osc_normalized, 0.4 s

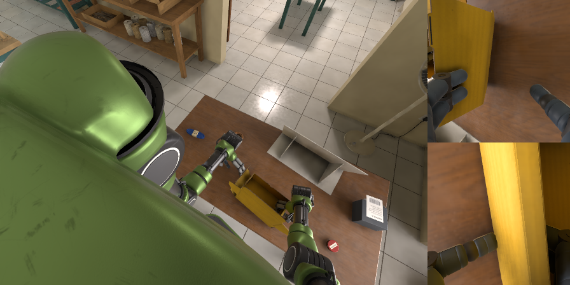R 426 -114 780, -22 26 -94, 2 97 26, 3, tips 0 -8 125, 12 11 130, -12 12 127. L 406 206 884, -3 -53 -85, -8 85 -52, 76, tips 0 47 145, 12 -46 147, -12 -46 146. Base. Camera 79 46 1810, 35 34 -88, 70 -72 0

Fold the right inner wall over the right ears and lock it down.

[0.000, 0.000, 0.000, 0.000, 0.000, 0.000, 1.00, 0.000, 0.000, 0.000, 0.000, 0.000, 0.000, 0.000, 0.000, 0.000, 0.019, -0.367, -0.004, -0.043, 0.010, 0.001, -0.20, 0.000, 0.000, 0.000, 0.000, 0.000, 0.000, 0.000, 0.000, 0.000, 0.000, 0.000, 0.000]
